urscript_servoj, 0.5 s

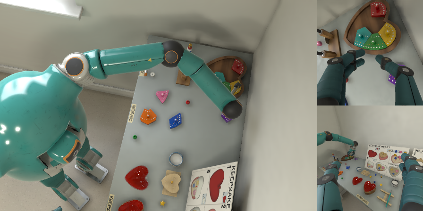R joints 15 60 28 135 112 -51 76, 365 -201 378, 50 86 -7, 86 -51 -1, 126, tips 0 -75 146, 12 74 147, -12 74 147. L joints 97 69 -119 64 -86 86 12, 446 590 82, -34 49 -80, 94 13 -33, 22, tips 0 21 146, 12 -19 147, -12 -19 147. Torso joints 483. Base. Camera 601 -98 1592, -21 30 -93, 79 61 2
servoj([0.2582, 1.0534, 0.4967, 2.3557, 1.9505, -0.8867, 1.3223]) # right
rq_move(0) # right
set_thumb([0.000, -0.075, 0.146]) # right
set_index([0.012, 0.074, 0.147]) # right
set_middle([-0.012, 0.074, 0.147]) # right
servoj([1.6958, 1.2074, -2.0822, 1.1115, -1.4928, 1.5056, 0.2177]) # left
rq_move(210) # left
set_thumb([0.000, 0.021, 0.146]) # left
set_index([0.012, -0.019, 0.147]) # left
set_middle([-0.012, -0.019, 0.147]) # left
set_torso([0.483])
set_base([0.000, 0.000, 0.0000])

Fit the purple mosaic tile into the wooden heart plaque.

servoj([0.2583, 1.0541, 0.4981, 2.3566, 1.9507, -0.8866, 1.3232]) # right
servoj([1.7017, 1.1004, -1.9922, 1.0801, -1.4338, 1.4425, 0.1254]) # left
rq_move(209) # left
set_thumb([0.000, 0.020, 0.145]) # left
set_index([0.012, -0.018, 0.146]) # left
set_middle([-0.012, -0.020, 0.146]) # left
set_base([0.000, 0.000, 0.0002])
